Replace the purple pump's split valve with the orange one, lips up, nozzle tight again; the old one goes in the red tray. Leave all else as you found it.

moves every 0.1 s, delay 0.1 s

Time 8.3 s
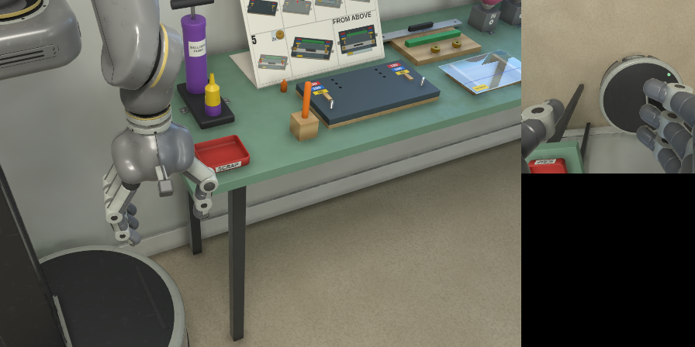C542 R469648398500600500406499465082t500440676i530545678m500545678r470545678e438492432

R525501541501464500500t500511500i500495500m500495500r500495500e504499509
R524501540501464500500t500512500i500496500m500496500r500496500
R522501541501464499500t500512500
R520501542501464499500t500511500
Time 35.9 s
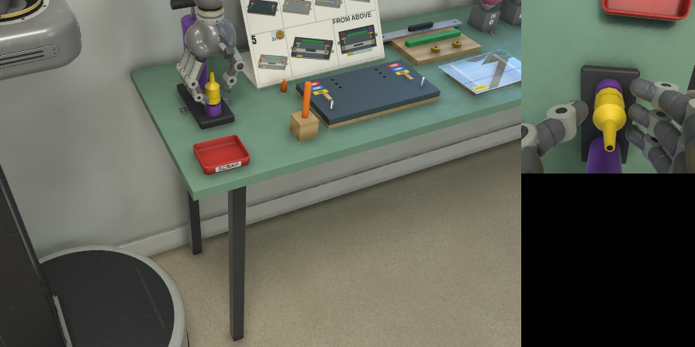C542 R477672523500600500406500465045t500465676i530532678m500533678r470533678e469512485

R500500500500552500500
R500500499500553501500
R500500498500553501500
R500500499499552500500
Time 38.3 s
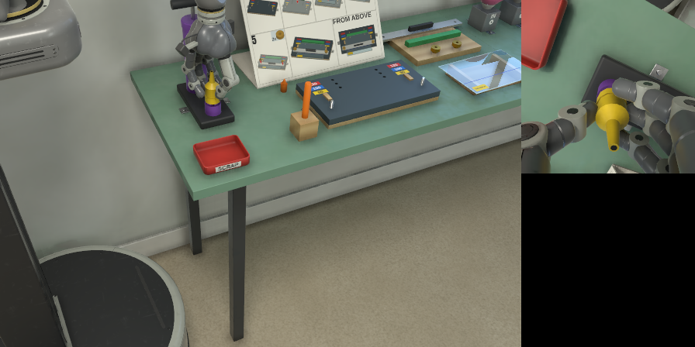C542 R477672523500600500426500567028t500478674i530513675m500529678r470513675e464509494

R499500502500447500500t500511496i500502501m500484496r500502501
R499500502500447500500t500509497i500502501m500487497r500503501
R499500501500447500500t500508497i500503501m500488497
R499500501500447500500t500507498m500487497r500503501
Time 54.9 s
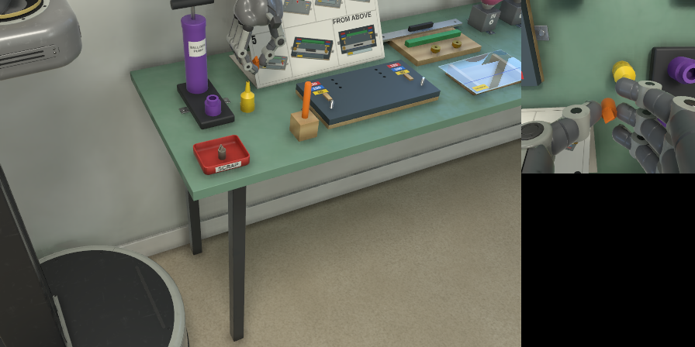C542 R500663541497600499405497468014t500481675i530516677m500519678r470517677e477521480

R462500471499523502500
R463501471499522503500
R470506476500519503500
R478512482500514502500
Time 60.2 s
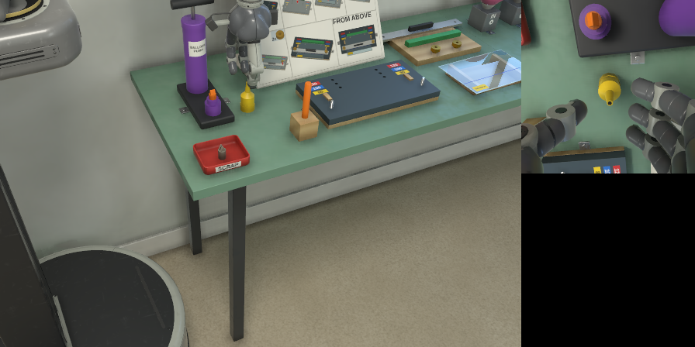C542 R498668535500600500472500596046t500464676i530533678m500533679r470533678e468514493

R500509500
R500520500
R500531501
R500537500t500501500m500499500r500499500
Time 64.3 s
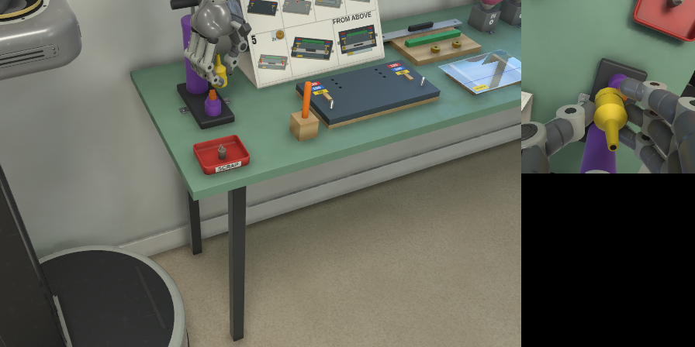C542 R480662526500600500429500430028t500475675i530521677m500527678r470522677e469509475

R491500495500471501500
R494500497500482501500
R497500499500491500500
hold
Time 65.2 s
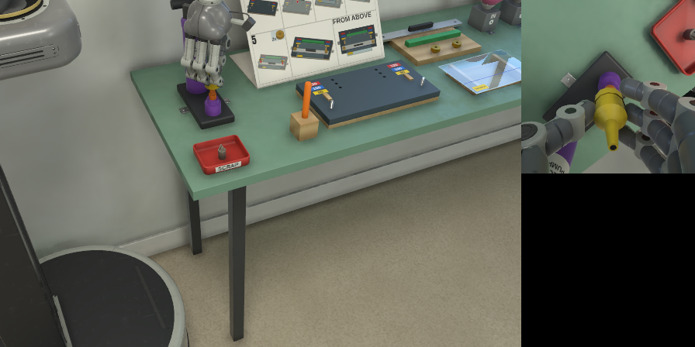C542 R477662524500600500461500408028t500475675i530521677m500527678r470522677e469509472

R500520499e510514507
R500519499e508513509
R499514500e506509508
R500508500
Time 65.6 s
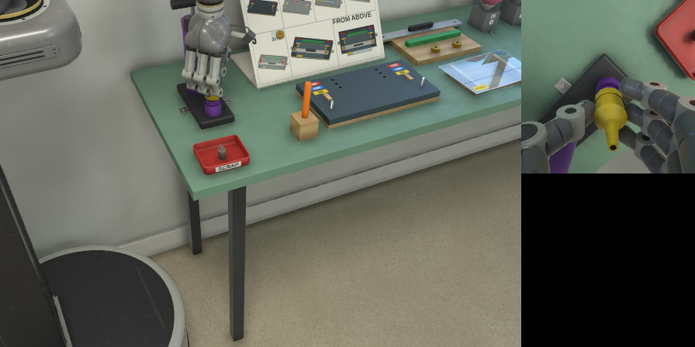C542 R477670523500600500461500408028t500475675i530521677m500527678r470522677e473515475

R500503500
hold
hold
R500501500500501500500t500507498i500498500m500491498r500499500
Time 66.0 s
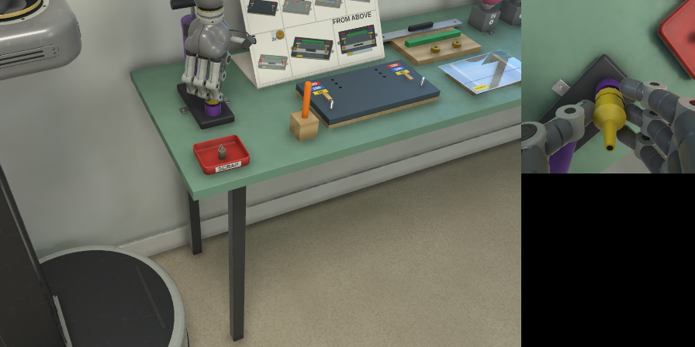C542 R477672524500600500461500408028t500475675i530521677m500526678r470522677e474516476

R500501500500506500500t500513496i500495499m500488497r500495499
R501500500500524500500t500518494i500493498m500486496r500493498
R502500501500542500500t500517494
R501501500500550500500t500515495m500485496e491492518
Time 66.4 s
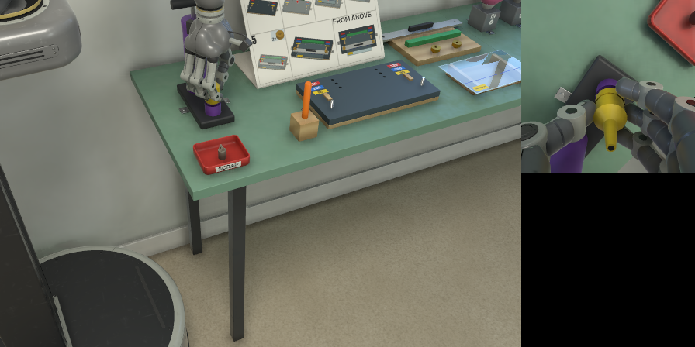C542 R477672524500600500447500415027t500476675i530517676m500526678r470518676e474516477

R501501499500551500500t500511496i500500501m500487497r500501500
R500500499500552500500t500510497i500501501
R500500499500553500500t500509497i500502501m500488497r500502501
R500501499500553500500t500508497m500487497r500502501
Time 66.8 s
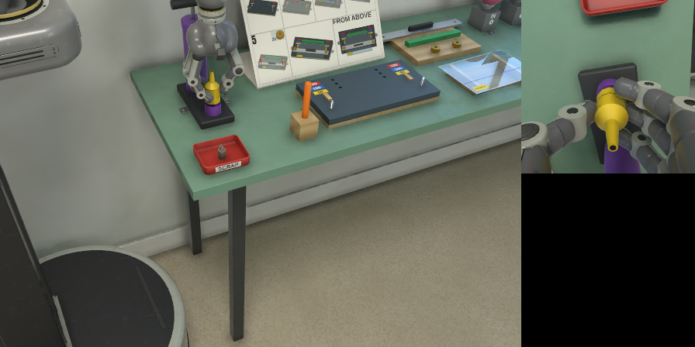C542 R477672523500600500401500488027t500477675i530515676m500527678r470516676e470513484

R499501499500553500500t500507498i500502500
R499500499500553500500
R499501499499553500500r500501500
R499501499499553500500
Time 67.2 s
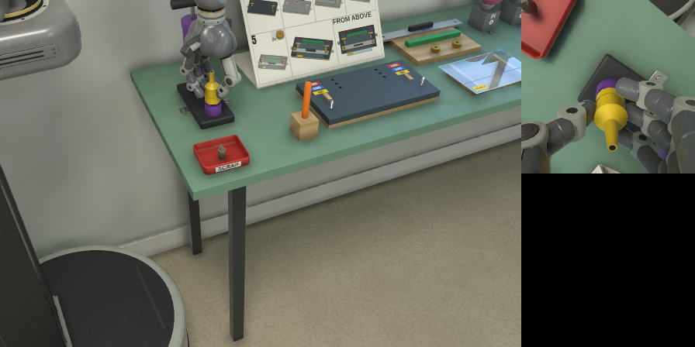C542 R477672523499600501417499556027t500476676i530516676m500527679r470518676e466510490

R499501500500553499500
R499501500500553499500
R499501500500553500500
R499501500500553501500
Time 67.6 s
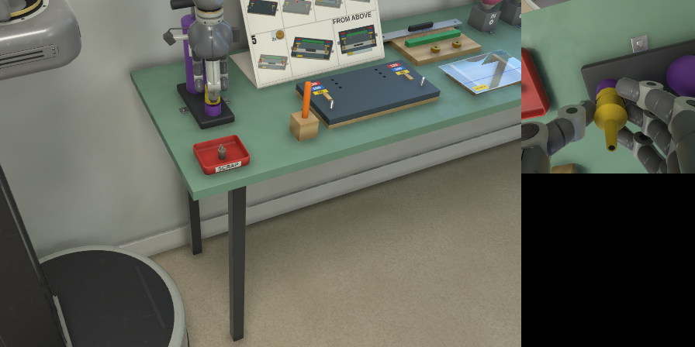C542 R476672523500600500495500600027t500476676i530517676m500527678r470518676e461508498

R499501500500552500500t500507498m500490497
R499501501499534500500t500503499m500496499
Rt500499500m500501500
R500501501500500500500t500498500i500502500m500502500r500502500
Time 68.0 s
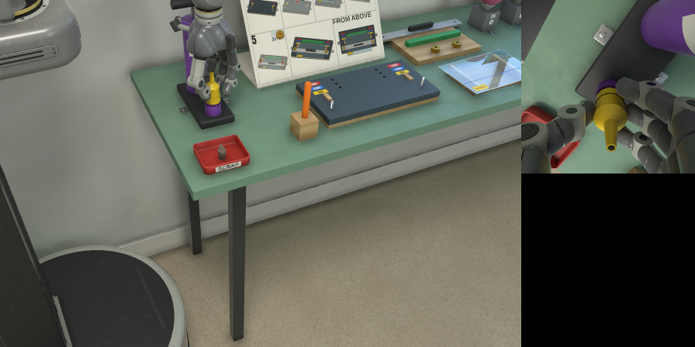C542 R476672523500600500552500585028t500476676i530517676m500527678r470518676e458508503

Rt500497500i500504500m500503500r500504500
Rt500496500i500505500m500504500r500505500
Rt500490500i500512501m500507500r500511501
Rt500492500i500512502m500504500r500510502
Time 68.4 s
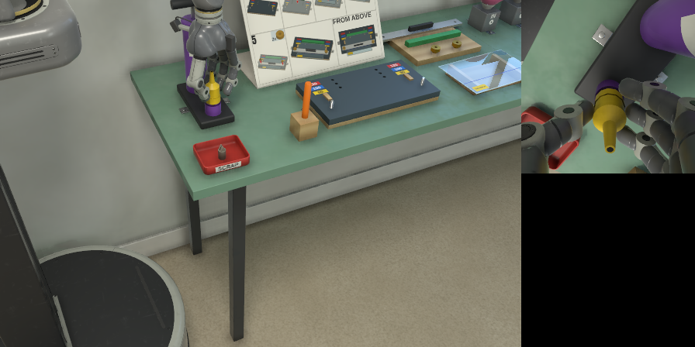C542 R476672523500600500552500585034t500473676i530520676m500530679r470522676e458508504

Rm500501499r500508501
Ri500505501r500504501
R501499500500487500500r500502500
R501499500500465500500i500502500
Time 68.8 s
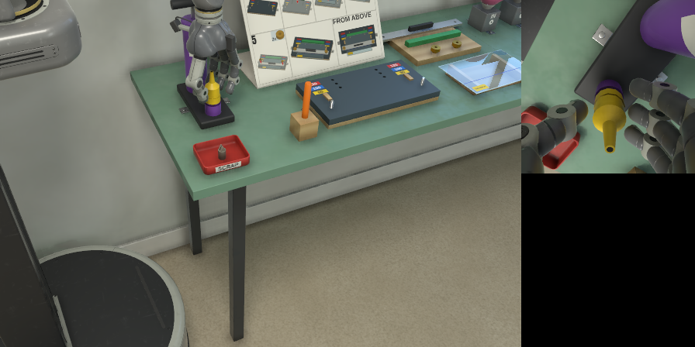C542 R476672523500600500550500587044t500465676i530532678m500533678r470532678e458508504

R501499500500450500500r500501500
R501500499500445500500
R501500500500445500500
R501500500500445500500
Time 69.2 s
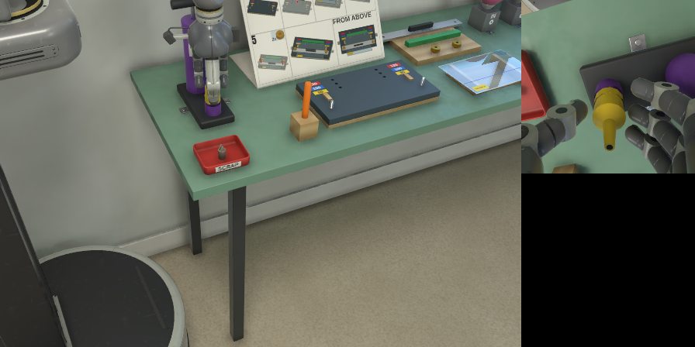C542 R477672523500600500476500597045t500465676i530533678m500533678r470532678e461508499

R501500500500445500500
R500500500500445500500
R500500501500446500500
R500500501500447500500
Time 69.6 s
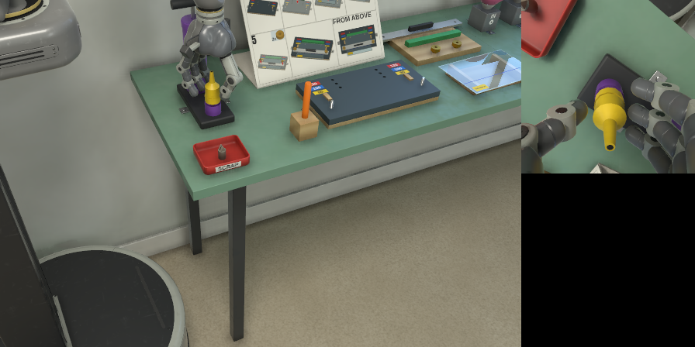C542 R477672523500600500411500546045t500465676i530533678m500533678r470532678e466510491

R500500501500448500500
R500500501500449500500
R500500501500450500500
R500500500500450500500e509507484
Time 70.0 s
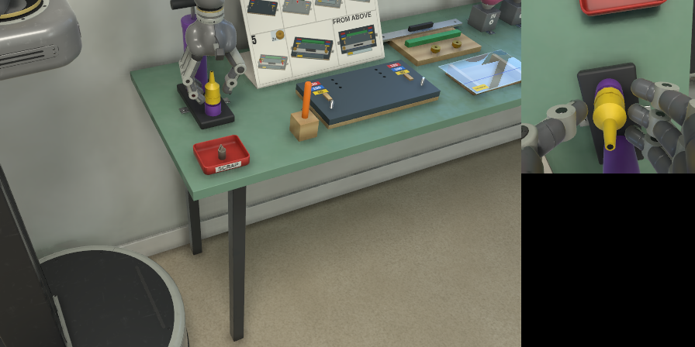C542 R477672524500600500405500468045t500465676i530533678m500533678r470532678e470512484

R499500500500450500500e513511476
R499500500500451500500e514514473
R500500500500453500500t500502500i500498500m500499500r500499500e513515474
R500500501500468500500t500510500i500490500m500491500r500490500
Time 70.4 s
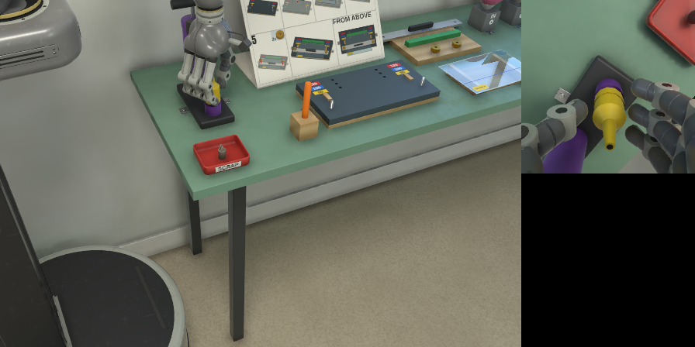C542 R477672524500600500454500411045t500465676i530533678m500533678r470532678e475517475

Rt500512500i500488500m500489500r500488500
R500500501500500500500t500504500i500498500m500497500r500498500
R500500501501503500500t500504498i500500499m500499499r500500499
R500500501501503500500t500510495i500498498m500494498r500498498
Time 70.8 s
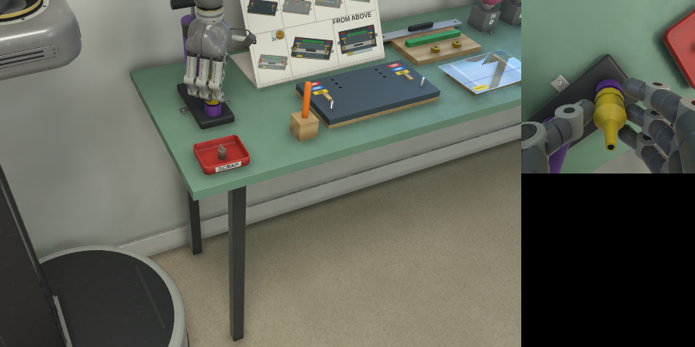C542 R477672524500600500471500404032t500473676i530525678m500528678r470525678e477519471

R500500500500504500500t500518492i500492497m500490497r500492497
R500500500500517500500i500492498m500489497e501502498
R501500500500535500500t500512496r500495499
R501499499500545500500t500513496i500496500m500487497r500497500
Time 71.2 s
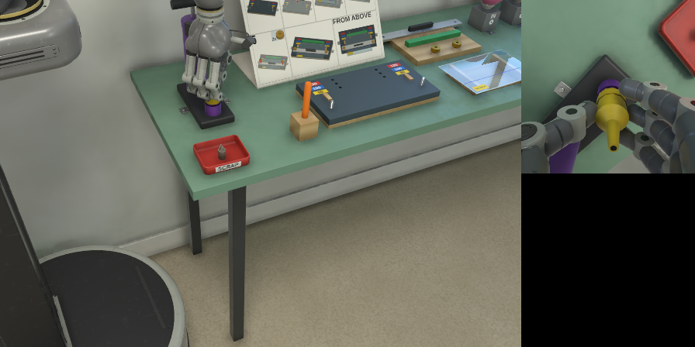C542 R477672524500600500459500409028t500477674i530520676m500529678r470520675e477520471

R500499498500548500500t500515495i500497500m500485497r500497500e492490515
R499500498500549500500t500516494i500497499m500484496r500497499e484482531
R499500498500549500500t500517494i500496499m500482496r500496499e482482533
R499499499500550500500t500516495i500497500m500483496
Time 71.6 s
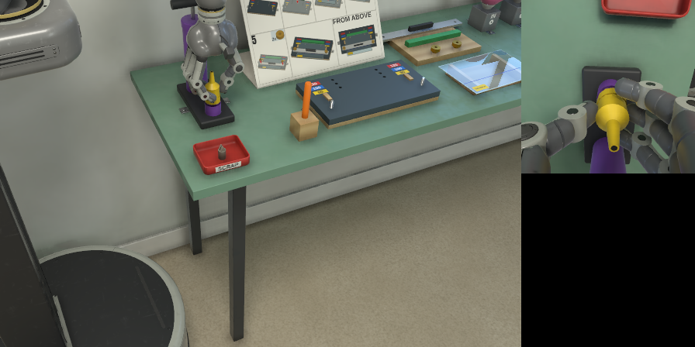C542 R477672524500600500405500467027t500478674i530515675m500529678r470516675e474516478

R499500499500552500500t500515495i500499500
R498500499500552500500t500514495r500500501
R498500499500552500500t500512495i500502500m500486496r500502501
R498500500500552500500t500510496i500502501m500485496
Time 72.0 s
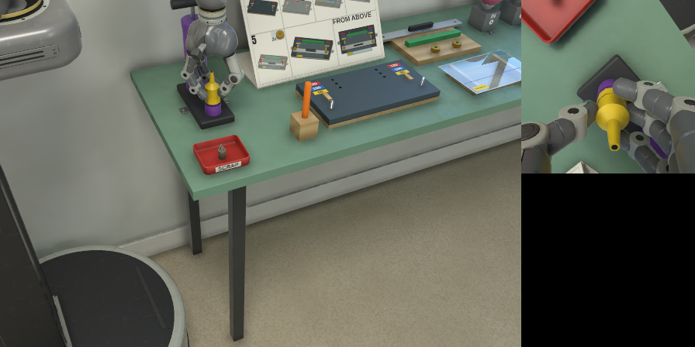C542 R477672523500600500406500535027t500478675i530513675m500529679r470513675e469512486

R498500500500553500500t500509497i500503501m500486496r500503501
R498501501500553499500t500508497
R498500501500552499500m500487497
R498500501500552500500
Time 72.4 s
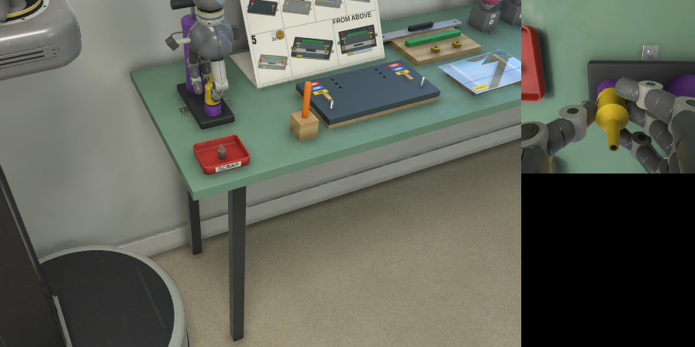C542 R477672522500600500471500596028t500477675i530516676m500529678r470516676e464509494

R499501501500552500500t500510497m500487497
R499501501500545500500t500507498m500492498
R500500502500525500500t500502500m500498500
R501500502500506500500t500499500i500501500m500501500r500501500
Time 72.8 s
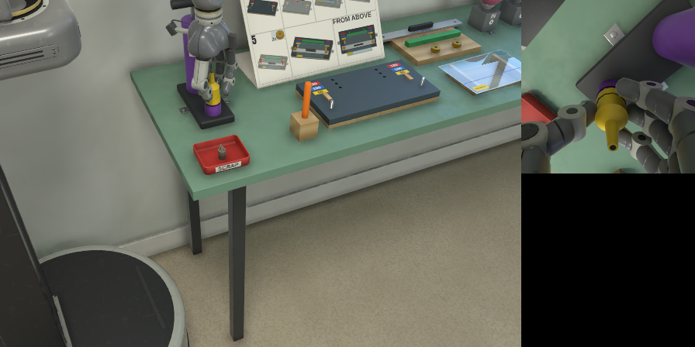C542 R476672523500600500540500592028t500477675i530517676m500528678r470517676e460508500

Rt500498500i500503500m500503500r500503500
Rt500497499i500504500m500504499r500504500
Rt500495500i500508501m500506500r500508501
Rt500491500i500512502m500505500r500512502
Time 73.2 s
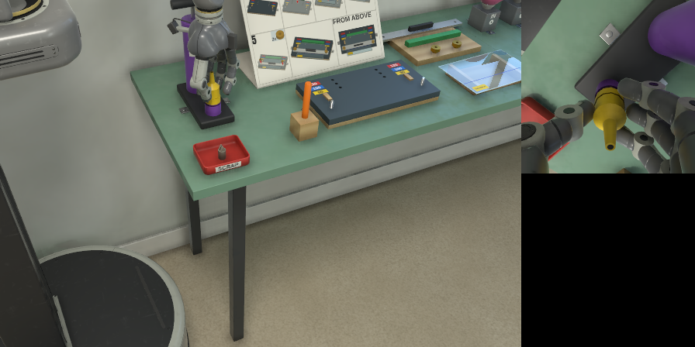C542 R476672523500600500541500591035t500473675i530520676m500532678r470520676e460508501

Rt500490501i500511502m500501500r500511502
Rt500494500i500508501r500508501
R500500500500493500500
R500500500500473500500m500499500
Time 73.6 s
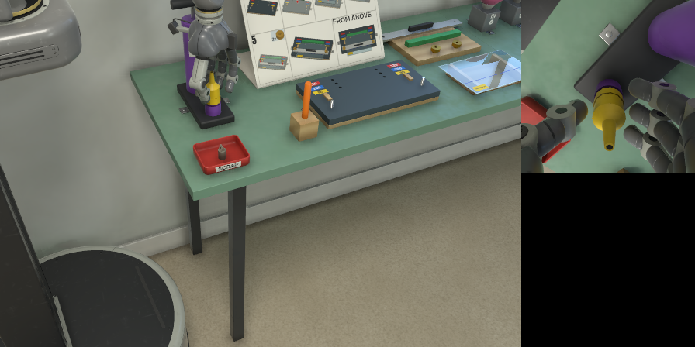C542 R476672523500600500540500591046t500465676i530530678m500534678r470531678e460508501

R501500500500455500500i500501500r500501500
R501500500500447500500
R501500500500447500500
R500500500500447500500
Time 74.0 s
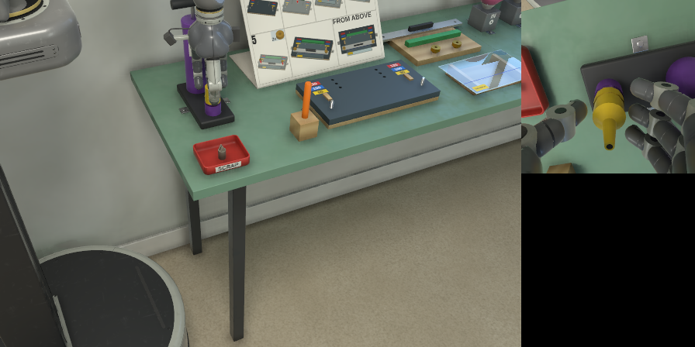C542 R477672523500600500472500596046t500464675i530532678m500534678r470532678e463509496

R500500500500447500500
R501500501500448500500
R501500501500448500500
R500500501500449500500
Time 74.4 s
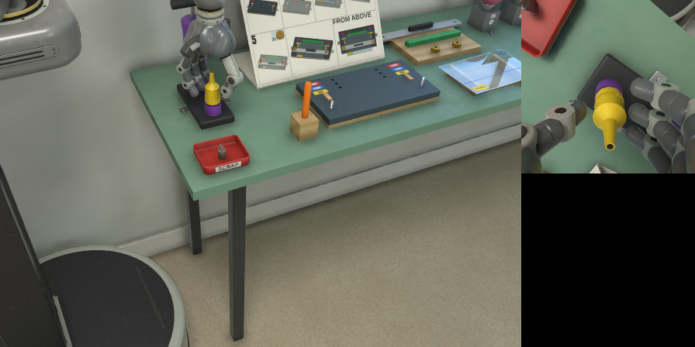C542 R477672523500600500411500546046t500464675i530532678m500533678r470533678e467511489

R500500500500449500500
R500500500500449500500
R500500501500450500500
R500500501500451500500e509508484
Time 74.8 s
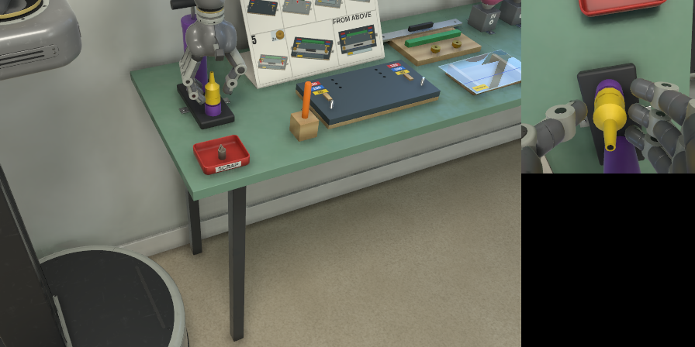C542 R477672523500600500405500469046t500464675i530532678m500533678r470533678e471513482

R499500501500452500500
R499500500500452500500e510510480
R499500500500452500500m500499500e512513477
R501500500500466500500t500508500i500491500m500490500r500491500
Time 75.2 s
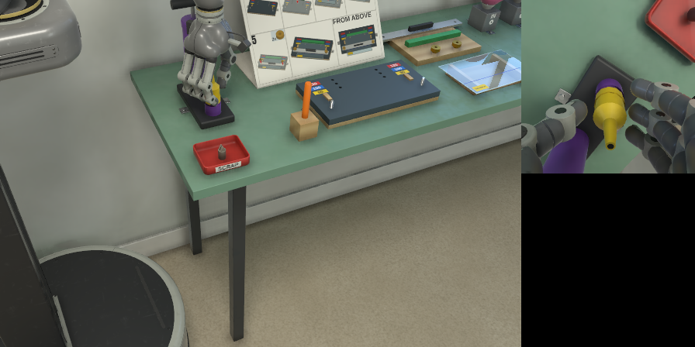C542 R476672524500600500452500412046t500464675i530532678m500533678r470533678e475517475

R501500501t500511500i500489500m500488500r500488500
Rt500511500i500489500m500489499
R499500501501502500500t500504500i500496500m500500499r500495500
R500500501501503500500t500499500i500501500m500497499r500501500
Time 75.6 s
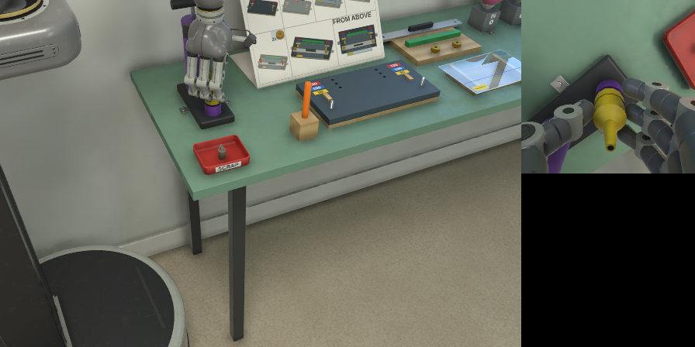C542 R477672524500600499471500404032t500473675i530523678m500528679r470523678e476519472

R500500501500504500500t500507498i500498499m500492498r500497499
R500500501500515500500t500515495i500493498m500488497r500493498
R500500501500534500500t500521492i500490496m500485495r500489496e492491516
R501500500500546500500t500517493i500492497r500492497e486485527
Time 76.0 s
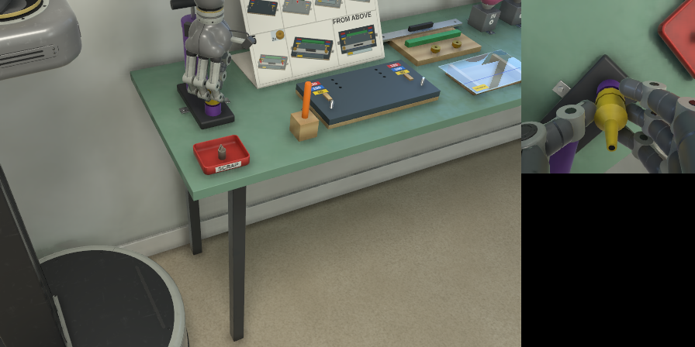C542 R477672524500600500454500411028t500476675i530518677m500528679r470518677e476519472

R500500499500549500500t500516494i500495499m500483496r500495499
R500499498500550500500t500512496i500499501m500483496r500499501
R500499498500550500500t500511496i500501501r500501501
R499500499500550500500t500509497i500502501m500486497r500502501
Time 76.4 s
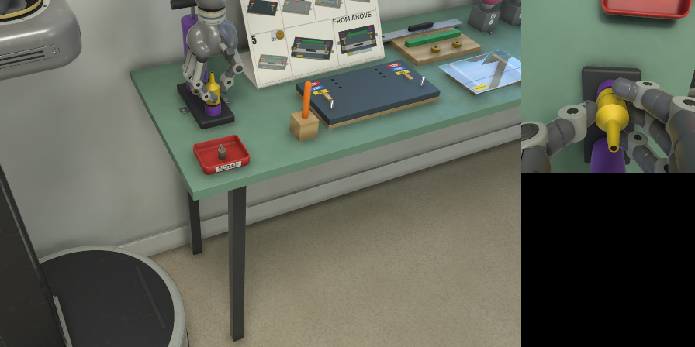C542 R477673524500600500406500467028t500478675i530513675m500529679r470512675e472514481

R499500499500551500500t500508498i500503501m500487497r500503501
R499500499500552500500t500507498
R499500499500553500500t500506498i500502501r500503501
R499500500500553500500m500488497
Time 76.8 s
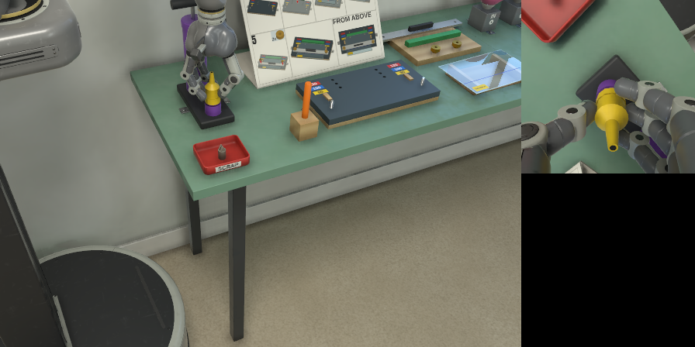C542 R477672523500600500410500544028t500477675i530515676m500528679r470514676e469512486

R499500500500552500500t500506498i500502500
R499500500500552500500m500489497
R499500500500552500500i500501500
R499500500500553500500t500507498
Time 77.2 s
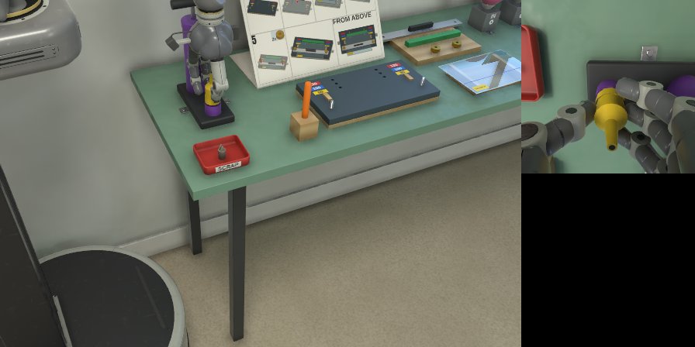C542 R477673523500600500470499595028t500476675i530517676m500528679r470516677e465510493

R499500500499553500500t500508497i500499500
R499500501499545500500t500505498m500493498
R500500501500524500500t500501500i500500499m500498500
R501500501500505500500t500499500i500502500m500501500r500501500
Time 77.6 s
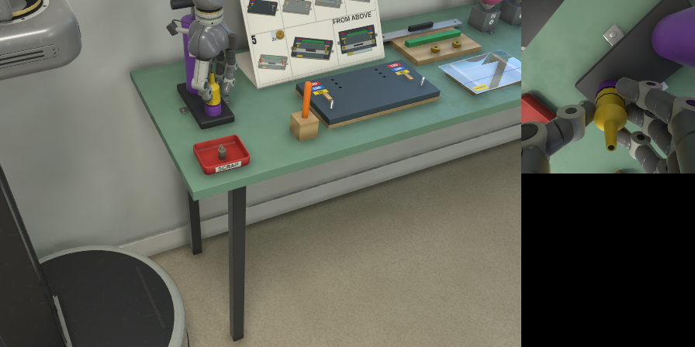C542 R476673523500600500540500592029t500475675i530516676m500528679r470516677e460508500

Rt500498500i500504500m500503500r500503500
Rt500497500i500505501m500504500r500504500
Rt500495500i500508501m500505500r500508501
Rt500490500i500511501m500506499r500513501
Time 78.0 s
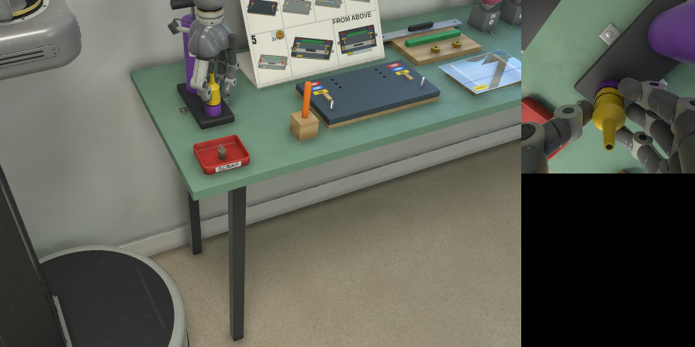C542 R476673523500600500540500591035t500472676i530520676m500531679r470519677e460508501

Ri500510501m500502499r500512501
Rt500495500i500507501
R499500500500498500500t500499500i500504501m500499500r500504500
R500500500500481500500r500502500
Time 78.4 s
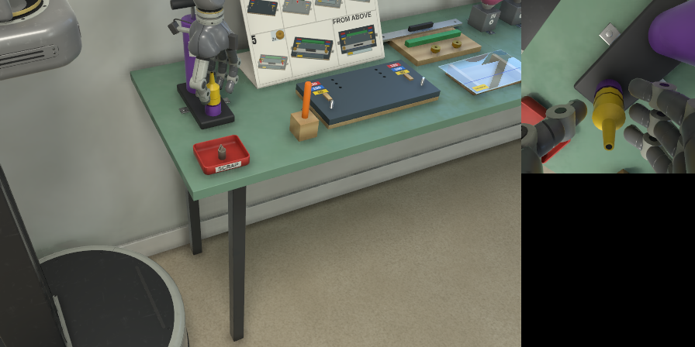C542 R476673523500600500540500592047t500464676i530531678m500534678r470531678e460509501

R500500500500460500500
R501500500500450500500i500501500
R501500499500448500500
R501500500500447500500
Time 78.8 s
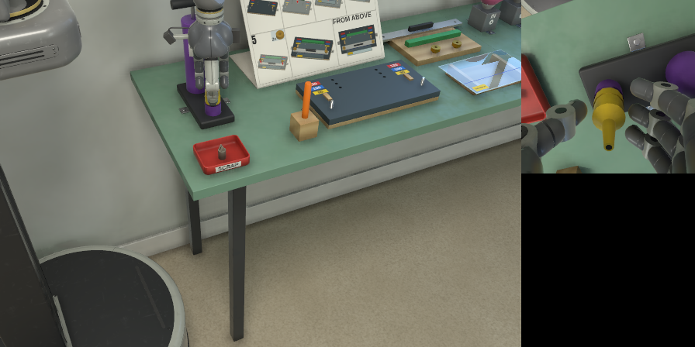C542 R476673523500600500490500600046t500464676i530532678m500533678r470532678e462509497

R500500500500447500500
R501500500500447500500
R501500500500447500500
R501500501500449500500
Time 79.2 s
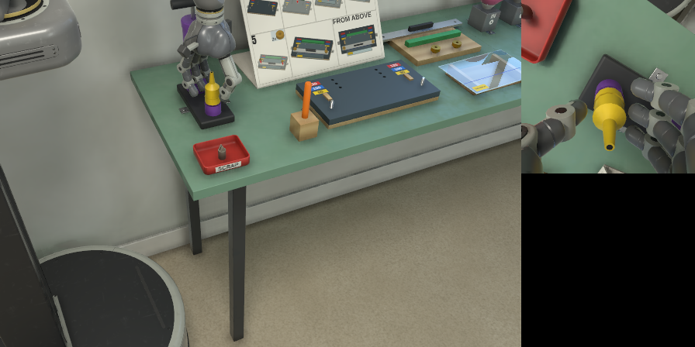C542 R477673523500600500415500552046t500464676i530533678m500533678r470533678e467511490

R500500501500450500500
R500500501500449500500
R500500500500450500500
R500500500500451500500e508506485
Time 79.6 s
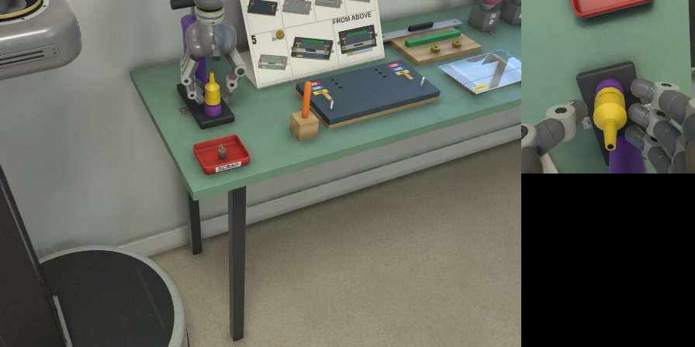C542 R477673524500600500403500476046t500464676i530533678m500533678r470533678e471513484

R499500501500451500500
R499500500500452500500e509508483
R499500500500452501500e513514474
R500500500500458500500t500506500i500494500m500494500r500494500e511512479
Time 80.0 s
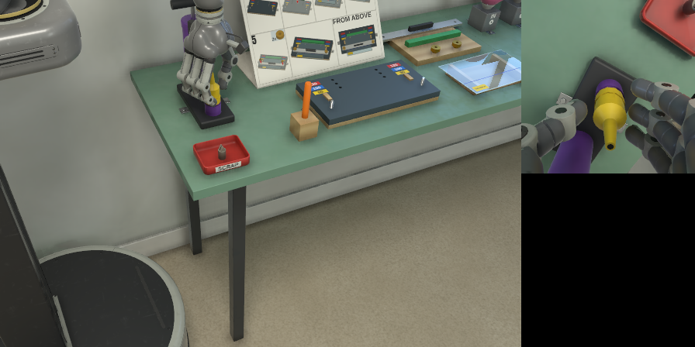C542 R476673524500600500445500416046t500464676i530533678m500533678r470533678e474516477

R501500501500478500500t500512500i500488500m500488500r500488500
R500500502500496500500t500512500m500488500
Rt500503499i500499499m500498499r500499499
R500500501501503500500t500507497i500499499m500495498r500500499
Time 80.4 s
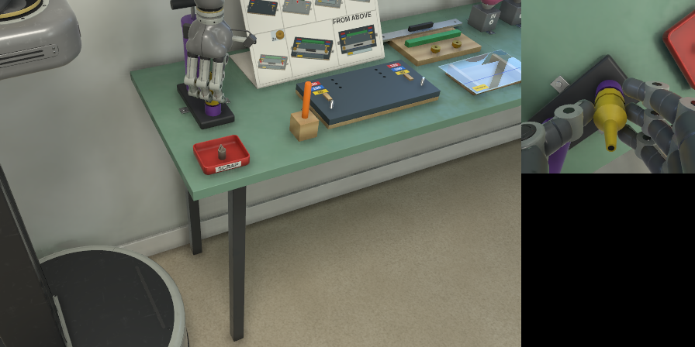C542 R477673524500600500471500404031t500474676i530523678m500528679r470522678e477520472

R500500501501504500500t500513494i500496498m500491496r500497498
R500500501500509500500t500516493i500493497m500488496r500493497
R500500500500526500500t500515494m500487496e497497506
R500500499500542500500t500517494i500493498m500482495r500493498e489487521
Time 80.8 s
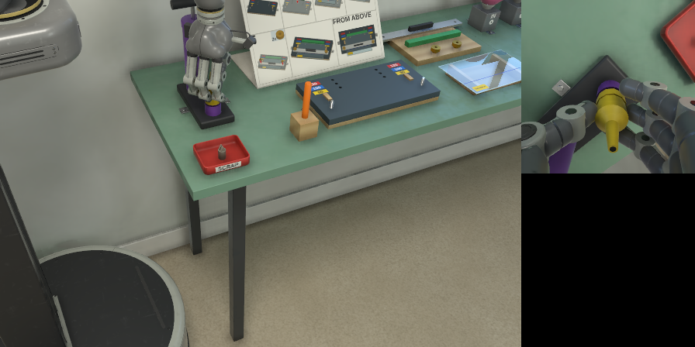C542 R477673524500600500459500409029t500477674i530519676m500529678r470519675e477519472

R499499499500548500500e481481535
R499499499500550500500r500496500e482484531
R499499499500551500500i500498500m500481495
R499499498500553500500
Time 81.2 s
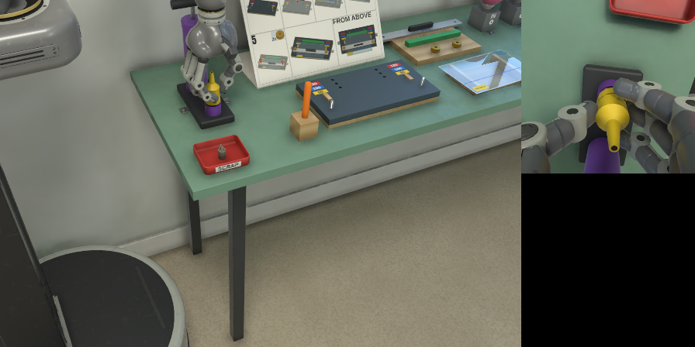C542 R477673524500600500408500460028t500478674i530514674m500529678r470514674e471514483

R499499498500553500500
R498499499500553500500t500514495m500481495
R498499499500553500500t500513496i500500501m500482496r500500501
R498500499500553500500t500513496i500501501m500483496r500501501
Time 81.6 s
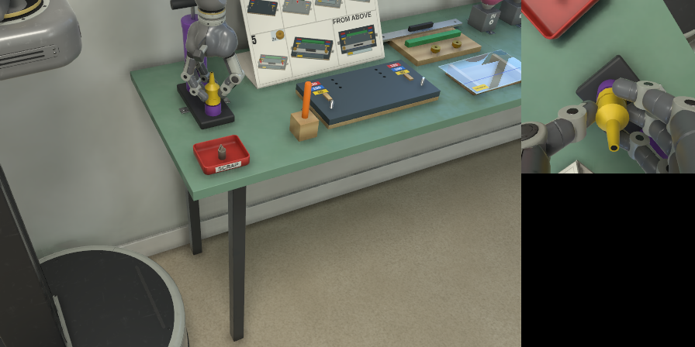C542 R477673523500600500408500540027t500478674i530513674m500529678r470513674e467511490

R498500500500553500500t500512496
R498500500500553500500t500511497i500502501m500484496r500502501
R498500500500553500500t500510497m500485496
R498500501500553500500t500509497i500502501m500486496r500502501
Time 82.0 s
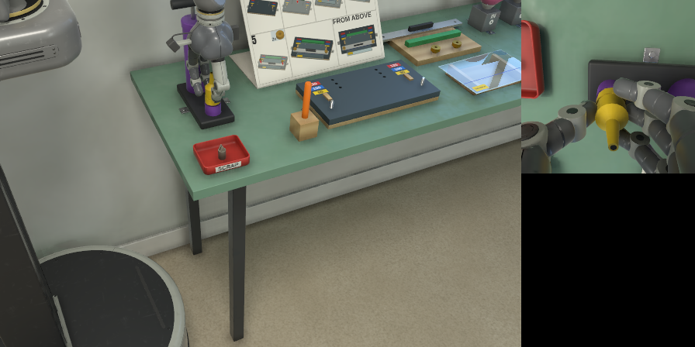C542 R477673522500600501466499594028t500477675i530514676m500528679r470515676e463509496

R499500501500552500500t500508497i500502500m500487496r500502500
R499500501500550500500t500506498m500490497
R500500502500531500500t500502499i500501500m500496499r500500499
Rt500499500i500499500m500501500r500499500
